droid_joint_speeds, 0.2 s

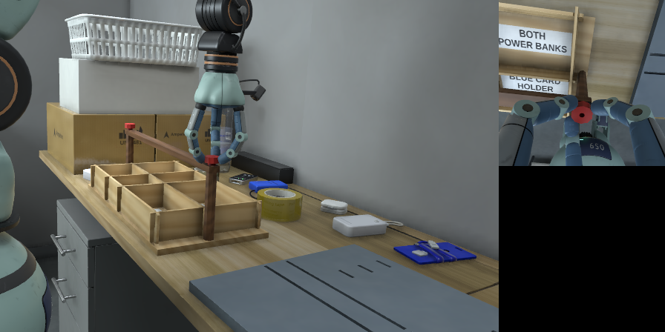R joints -11 4 123 -2 43 126, 349 71 171, 0 1 -100, -41 -91 -1, 24, tips 0 -14 144, 10 16 144, -27 0 147. Torso joints 199. Base. Camera -62 -661 325, 54 82 -20, 84 -54 6

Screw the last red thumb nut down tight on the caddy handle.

[-0.01, 0.00, 0.00, -0.01, 0.01, -1.18, 0.73, 0.000, -0.056, 0.006, 0.042, 0.001, 0.008, -0.014, 0.035, 0.001, 0.000, 0.000, 0.000, 0.00]
